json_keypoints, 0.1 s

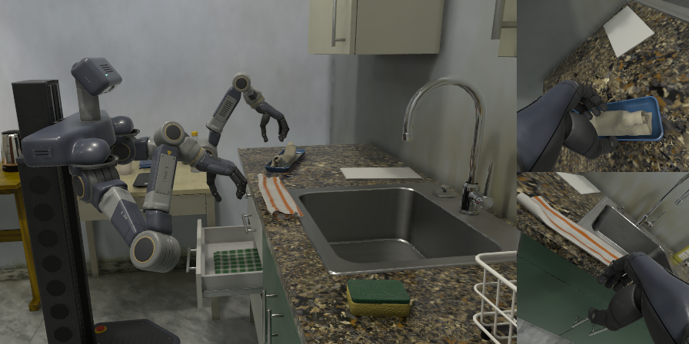R 443 -238 945, 19 5 -98, 98 0 19, 42, tips 15 18 125, 21 75 126, 4 75 125, -12 76 121, -28 78 109. L 637 156 1023, 0 0 -100, -100 1 0, 42, tips 15 -18 125, 21 -75 125, 4 -75 126, -12 -75 121, -28 -78 109. Base. Camera 389 -1378 1334, 12 95 -27, 99 -13 -1
{"right": {"points": [420.0, -244.6, 1062.6, 412.6, -238.3, 939.1, 473.2, -238.2, 950.9], "thumb": [14.6, 18.4, 124.8], "index": [20.9, 74.9, 125.9], "middle": [3.9, 75.5, 125.4], "ring": [-12.2, 76.2, 121.2], "little": [-27.8, 77.8, 109.2]}, "left": {"points": [636.8, 156.1, 1143.1, 605.8, 156.2, 1023.1, 667.9, 155.9, 1023.1], "thumb": [14.8, -18.4, 124.6], "index": [20.9, -75.5, 125.2], "middle": [3.8, -75.4, 125.5], "ring": [-12.1, -75.4, 121.2], "little": [-27.7, -77.7, 109.4]}, "base": [0.0, 0.0, 0.000]}

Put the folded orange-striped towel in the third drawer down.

{"right": {"points": [458.4, -262.2, 1093.9, 444.1, -257.5, 970.9, 505.6, -257.3, 979.4], "thumb": [14.7, 18.1, 124.9], "middle": [4.0, 75.8, 125.3], "little": [-27.8, 77.9, 109.2]}, "left": {"points": [636.8, 156.4, 1143.3, 605.7, 156.4, 1023.3, 668.0, 156.0, 1023.3], "thumb": [14.9, -18.2, 124.7], "index": [20.9, -75.7, 125.1], "middle": [3.8, -75.5, 125.5], "little": [-27.6, -77.9, 109.4]}}
